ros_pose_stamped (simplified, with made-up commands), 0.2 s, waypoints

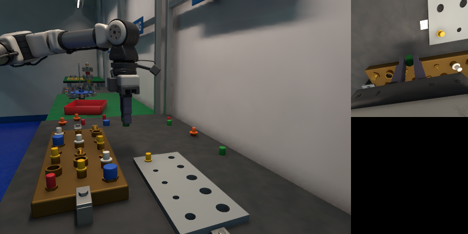R 647 64 103, 1 -1 -100, 1 -100 1, 19. Base. Camera 492 -553 256, 44 87 -23, 90 -44 3
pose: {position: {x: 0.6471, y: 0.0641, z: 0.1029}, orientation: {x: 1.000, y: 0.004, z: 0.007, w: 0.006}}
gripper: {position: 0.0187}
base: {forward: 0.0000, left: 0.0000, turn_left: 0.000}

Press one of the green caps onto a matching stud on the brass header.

pose: {position: {x: 0.6061, y: 0.1020, z: 0.1039}, orientation: {x: 1.000, y: -0.018, z: 0.003, w: 0.004}}
gripper: {position: 0.0000}
base: {forward: -0.0004, left: -0.0003, turn_left: 0.000}
